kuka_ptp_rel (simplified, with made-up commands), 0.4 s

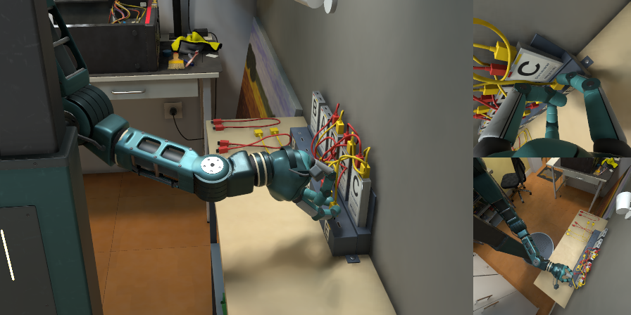R joints 118 16 65 108 -38 68, -70 -562 97, 9 -80 -60, -12 59 -80, 17, tips 0 15 119, 15 9 151, -15 9 151. Torso joints 720. Base. Camera -957 -283 688, 87 -10 -48, -11 -99 0

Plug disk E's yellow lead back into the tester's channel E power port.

PTP_REL {A1 -3.10, A2 0.78, A3 -9.12, A4 27.14, A5 0.16, A6 -24.86}
GRIP(2.1)
